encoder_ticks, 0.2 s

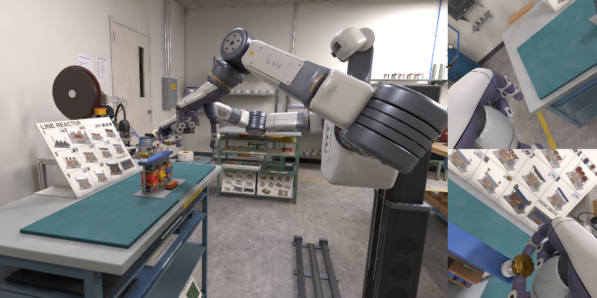R joints 83 19 -62 63 49 -79 38, 749 -127 1023, 1 2 -100, 100 -1 1, 14, tips 16 26 107, 17 65 108, 6 45 63, -10 43 56, -22 42 51. L joints 126 81 -97 118 86 -83 36, 470 370 1124, 0 0 -100, -100 0 0, 45, tips 15 -6 124, 15 -88 126, 7 -44 74, -10 -40 66, -21 -39 60. Torso joints 648. Base. Camera 277 977 1223, 20 -96 -18, -98 -21 2
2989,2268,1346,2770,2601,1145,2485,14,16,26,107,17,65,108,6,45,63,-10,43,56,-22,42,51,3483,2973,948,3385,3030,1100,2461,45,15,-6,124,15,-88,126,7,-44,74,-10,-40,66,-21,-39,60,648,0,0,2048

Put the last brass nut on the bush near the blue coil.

2986,2267,1345,2775,2595,1148,2492,0,15,28,106,19,58,105,6,44,64,-10,43,56,-21,41,52,3483,2973,948,3385,3030,1100,2461,45,15,-6,124,15,-88,126,7,-44,74,-10,-40,66,-21,-39,59,648,0,0,2048
